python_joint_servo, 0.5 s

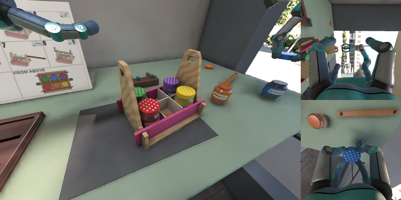R joints 36 125 -47 134 -71 63 -34, 263 -458 119, -1 0 -100, -49 -87 0, 35, tips 0 -23 122, 26 0 122, 0 25 122, -22 0 122. L joints 30 24 -27 124 77 -44 -160, 389 -20 215, 18 -98 -1, 70 12 70, 91, tips 0 53 123, 52 0 123, 0 -52 123, -53 0 123. Torso joints 397. Base. Head -24 38. Camera 156 -35 184, 72 -32 -62, -40 -92 0
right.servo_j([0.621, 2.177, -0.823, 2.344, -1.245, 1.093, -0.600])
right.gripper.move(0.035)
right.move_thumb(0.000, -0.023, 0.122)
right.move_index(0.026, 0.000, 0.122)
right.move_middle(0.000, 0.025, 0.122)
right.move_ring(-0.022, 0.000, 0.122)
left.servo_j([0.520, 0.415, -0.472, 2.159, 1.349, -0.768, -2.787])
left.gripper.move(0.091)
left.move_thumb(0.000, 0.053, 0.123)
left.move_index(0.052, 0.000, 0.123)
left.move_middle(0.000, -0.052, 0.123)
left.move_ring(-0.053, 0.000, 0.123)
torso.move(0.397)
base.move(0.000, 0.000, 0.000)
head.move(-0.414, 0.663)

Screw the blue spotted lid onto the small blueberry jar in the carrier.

right.servo_j([0.599, 2.231, -1.039, 2.286, -1.285, 0.934, -1.373])
right.gripper.move(0.020)
right.move_thumb(0.001, 0.008, 0.103)
right.move_index(-0.018, 0.001, 0.085)
right.move_middle(0.006, -0.018, 0.087)
right.move_ring(0.014, 0.001, 0.098)
